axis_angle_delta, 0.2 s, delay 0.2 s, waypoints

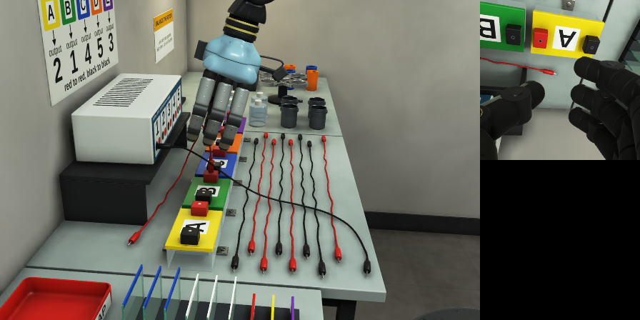R 632 485 239, 20 21 -96, -47 88 9, 27, tips 0 -28 175, 30 22 178, 0 22 177, -30 22 178. Base. Camera 215 1235 550, 39 -83 -39, -90 -44 2

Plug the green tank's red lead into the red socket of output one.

position: 5.4 4.9 -3.0; rotation: -0.35 0.00 0.94 34.4; gripper: 1.8; thumb: 0.0 0.2 0.0; index: 0.0 0.1 0.0; middle: 0.0 0.2 0.1; ring: 0.0 0.2 0.1
base: 0.0 0.0 0.0
